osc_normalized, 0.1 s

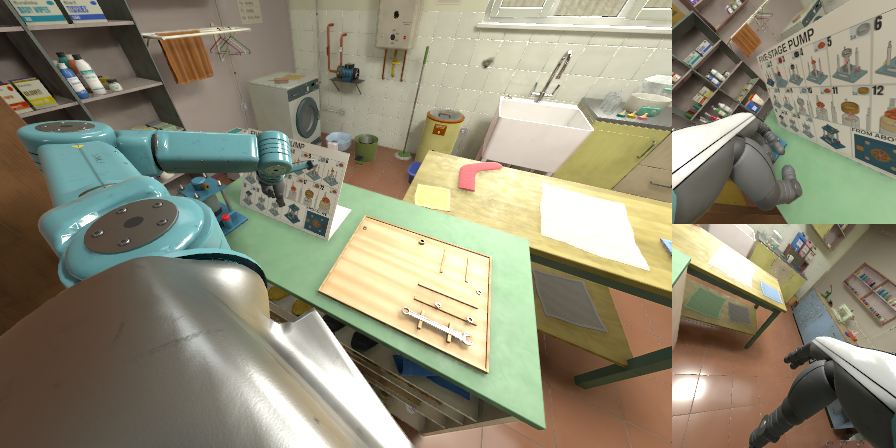R 371 -450 1142, 0 0 -100, 97 -24 0, 96, tips 15 -12 123, 21 106 124, 4 106 125. L 257 574 1048, 0 0 -100, 0 -100 0, 10, tips 18 -29 106, 18 -65 108, 6 -43 74. Base. Head 53 45. Camera 89 65 1458, 43 57 -70, 80 -60 0

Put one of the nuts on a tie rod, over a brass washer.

[0.000, 0.000, 0.000, 0.000, 0.000, 0.000, -1.00, 0.000, 0.000, 0.000, 0.000, 0.000, 0.000, 0.000, 0.000, 0.000, 0.099, -0.110, -0.016, -0.003, 0.004, -0.094, 0.79, 0.000, 0.000, 0.000, 0.000, 0.000, 0.000, 0.000, 0.000, 0.000, 0.000, 0.000, 0.000, 0.000, 0.000]
